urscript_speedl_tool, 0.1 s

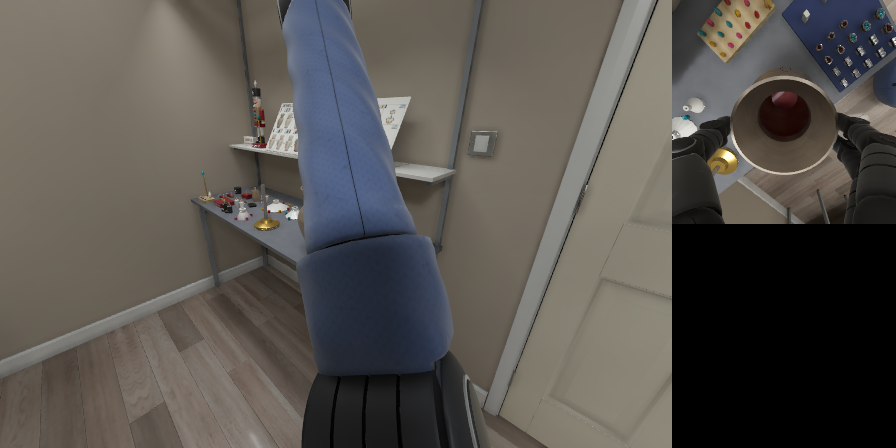R -76 268 1009, 0 100 0, 0 0 -100, 125, tips 0 -77 177, 15 71 178, -15 70 179. Base. Head -72 22. Camera 1285, 0 39 92, 100 0 0

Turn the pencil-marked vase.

speedl(in_tool([0.007, -0.003, -0.075, 0.00, 0.00, 0.00]), a=5)
rq_move(26)
set_thumb([0.000, -0.035, 0.000])
set_index([0.000, 0.066, -0.001])
set_middle([0.000, 0.055, -0.001])
set_base([0.000, 0.000, 0.00])
set_head([0.00, 0.00])
